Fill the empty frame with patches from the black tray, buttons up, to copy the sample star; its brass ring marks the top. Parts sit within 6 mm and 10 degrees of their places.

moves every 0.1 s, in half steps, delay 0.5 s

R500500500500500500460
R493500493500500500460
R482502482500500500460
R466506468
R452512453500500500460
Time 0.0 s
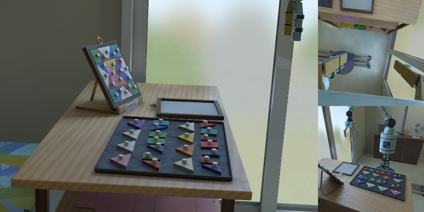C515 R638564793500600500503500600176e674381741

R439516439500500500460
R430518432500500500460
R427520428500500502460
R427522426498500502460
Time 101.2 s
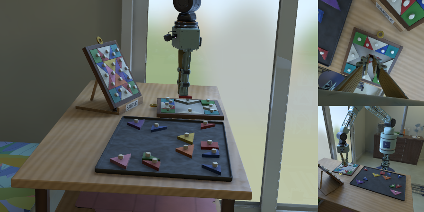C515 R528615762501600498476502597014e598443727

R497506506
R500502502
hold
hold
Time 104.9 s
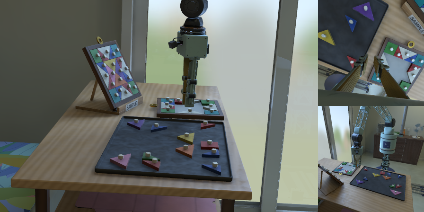C515 R533615712499600501475499597025e593430695

R512498390
R512500390
R514500392
R514500392
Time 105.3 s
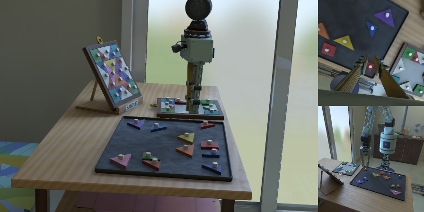C515 R536615688500600501475499597025e592427679

R512500392
R514502392
R514502392
R514500392
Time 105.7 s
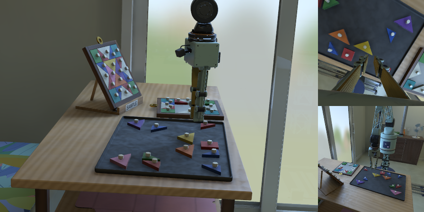C515 R539615665500600501476499597025e591425662

R512500392
R512500392
R514500390
R514500392
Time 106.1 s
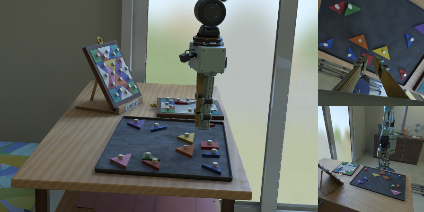C515 R542615641500600501476499597025e592424645

R513502400
R510506412
R508508431
R506510447
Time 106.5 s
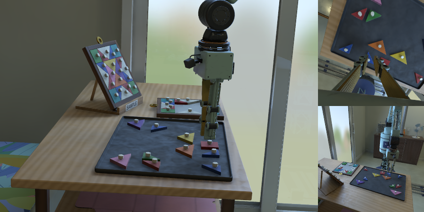C515 R544615618500600501476499597025e595425628

R504510465
R504508479
R501504490
hold
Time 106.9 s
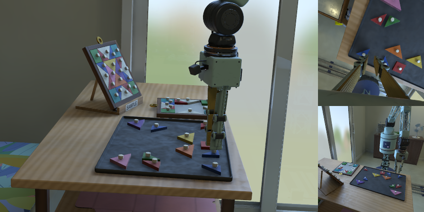C515 R547616599500600502475499597025e597427614

hold
hold
R500516502
R500530502
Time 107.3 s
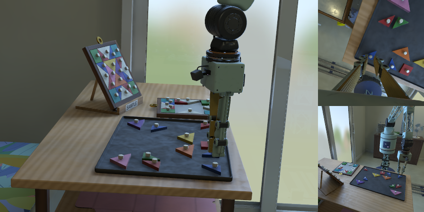C515 R547618593500600501475499597025e598428611

R500538500
R500532500
R500522500
R500514500
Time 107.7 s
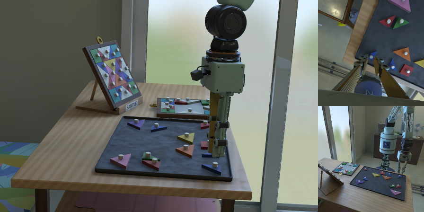C515 R547619593500600500475500597025e597429611

R500506500
hold
hold
R500498500500500500485
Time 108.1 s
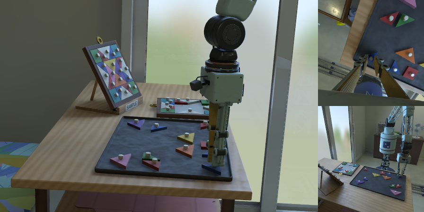C515 R547626593500600500475500597025e594434610

hold
R500500500
hold
hold
hold
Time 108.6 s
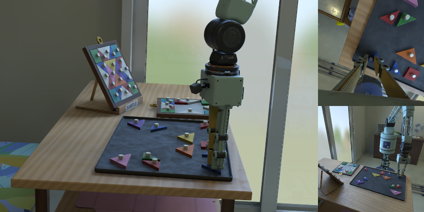C515 R547627593500600500475500597025e594435610

R500500500500500500495
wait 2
R500478500
R500456502
R502448516500504500500
R500458534500508500500
R499472559500514498500
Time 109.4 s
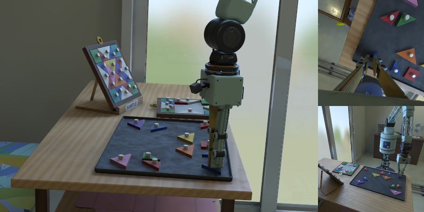C515 R547627593500600500475500597014e594435610

R497478579500520498500
R497490595500522498500
R500498605502524500500
R498502609502526500500
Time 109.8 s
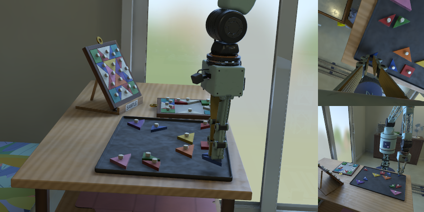C515 R547618596499600500477500597014e597427613

R498500609502526500500
R498498609502526500500
R498500609504526500500
R498502609504526500500
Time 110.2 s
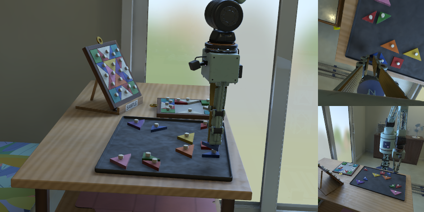C515 R547615613500600499491501600014e596423628

R498500609504524500500
R500498609502524500500
R500500607502526500500
R498502607504526500500
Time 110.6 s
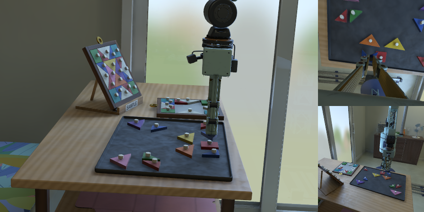C515 R547614637500600498511502599014e594422645

R498500609504526500500
R498500609504526500500
R498500609502526500500
R496500609502526500500
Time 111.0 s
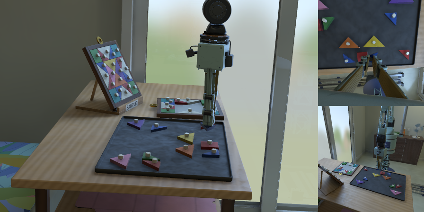C515 R546614660500600499530501595014e593421663

R496500609502526500500
R498500607504524500500
R498500607504524502500
R500500609504526500500
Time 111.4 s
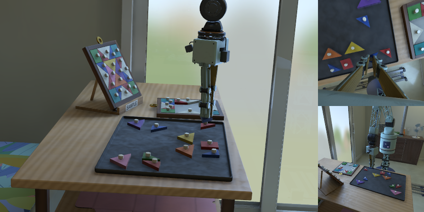C515 R546615684500600499548501588014e594423680

R498502609502526500500
R498502609502526500500
R498500609504526502500
R498498609504526502500
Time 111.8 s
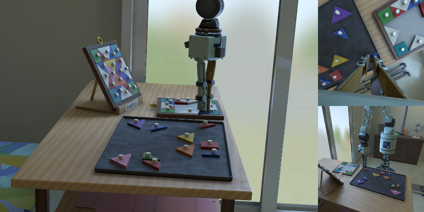C515 R545615707500600499564501577014e597425696

R498500607504526502500
R498502607502524502500
R498502607502524500500
R497504601504524500500
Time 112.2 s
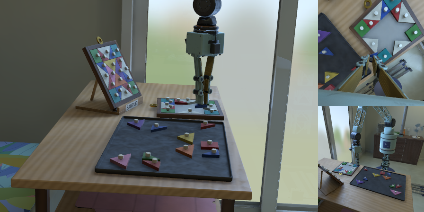C515 R545615730501600498578501563014e600428712

R498508589504522502500
R498514569504516502500
R500514552504512502500
R500514534504508502500
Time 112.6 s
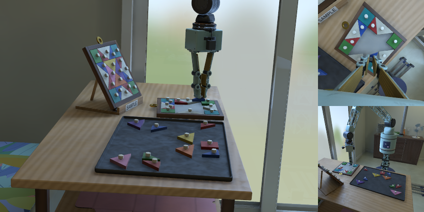C515 R545615753500600498588501547014e604433726

R498512520502504502500
R499506508
R500502502
R500500500502500500500
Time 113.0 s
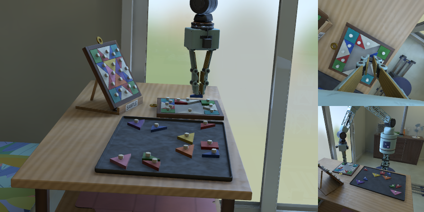C515 R545617771500600499594500534014e606439735

R500500498
hold
hold
hold
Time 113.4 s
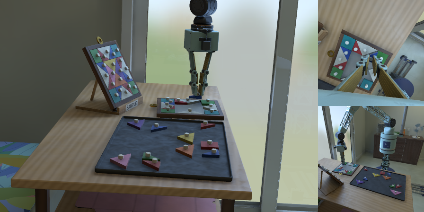C515 R545619775500600499595500531014e606440737

R500512502
R500522502
R498528500
R500524500
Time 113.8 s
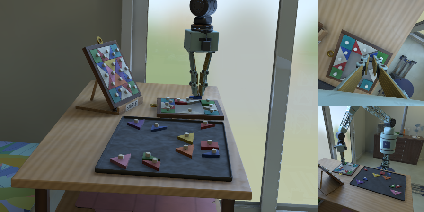C515 R545619775500600500595500531014e606440737

R500518504
R501512506
R500506504
R500504502500500500511
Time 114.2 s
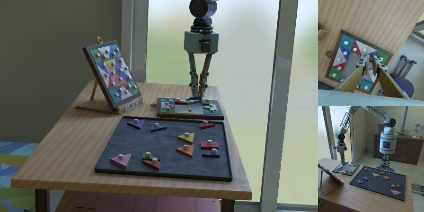C515 R545622775500600500595500531014e604443738

hold
hold
hold
hold
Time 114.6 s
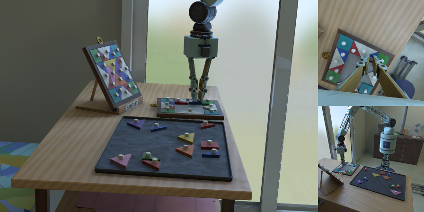C515 R545625776500600500595500531014e604446738

hold
R500482500
R500462498
R500454484
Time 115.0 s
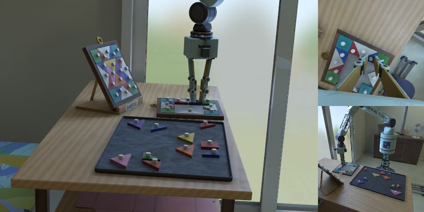C515 R545626776500600500595500531025e604446739

R502464466
R503476439
R503482421
R503492403
R504498395
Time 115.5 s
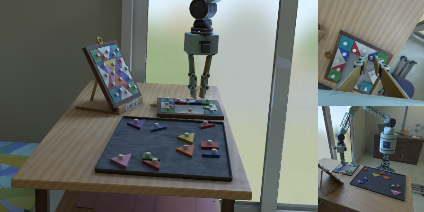C515 R545619775500600500595500531025e605441737

R505500389
R504500391
R504500391
R504500391
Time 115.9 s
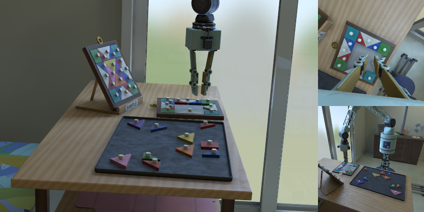C515 R545615759499600501595500531025e604433727

R504500391
R504500391
R505504399
R504506411
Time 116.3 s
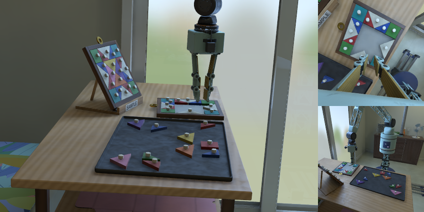C515 R546615735500600501595500531025e600428712

R504508429
R502510445
R502512466
R502508480
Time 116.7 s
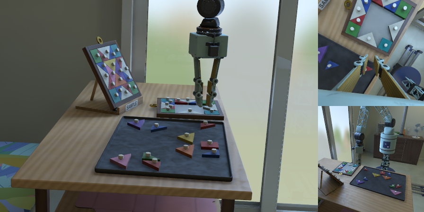C515 R547616712500600502595500531025e597425697

R501504490
hold
hold
hold
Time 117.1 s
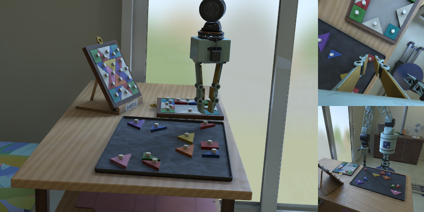C515 R548617700500600501595500531025e594425688

R498516502
R498530502
R498538500
R500532500
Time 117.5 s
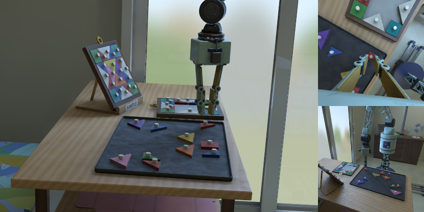C515 R548618698500600500595500531025e594425688

R500524500
R500514500
R500504500
hold
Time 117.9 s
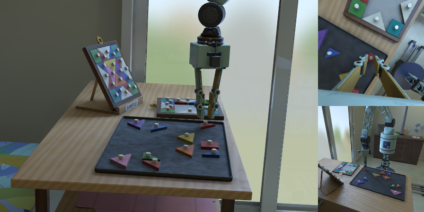C515 R548623699501600500595499531025e592430689

hold
R500500500500500500485
hold
R500500500
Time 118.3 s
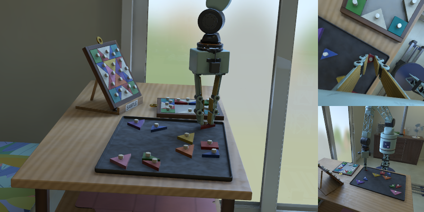C515 R548627699500600500595500531025e590433689

hold
hold
hold
R500500500500500500495
hold
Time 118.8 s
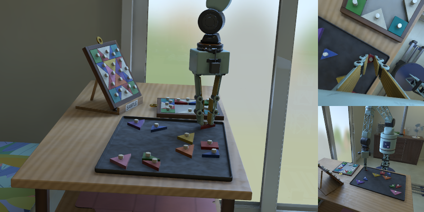C515 R548627699500600500595500531015e590433689

hold
R500478500
R500456502
R502448514
R503458530
R504472552500498498500
R504478572500498500500
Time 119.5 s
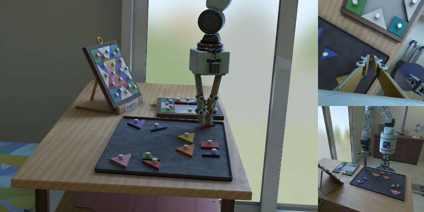C515 R548626699500600500595500531014e591431689

R506492588500498500500
R507498594500496500500
R505500598
R507502598502496500500
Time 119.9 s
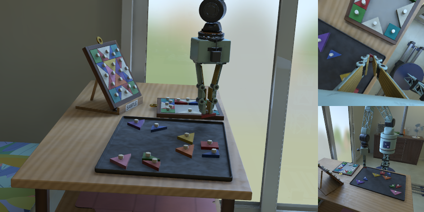C515 R548616705500600500595500532014e596424692

R507500598
R507500598504498500500
R507500598504496500500
R505500596
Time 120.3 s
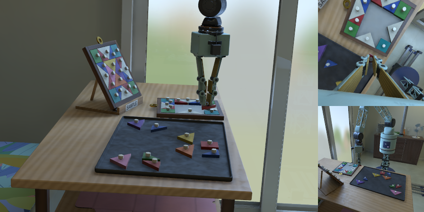C515 R549615725500600499594500534014e600425707

R506504588502498502500
R505508580502498502500
R505514564
R503516548504498500500
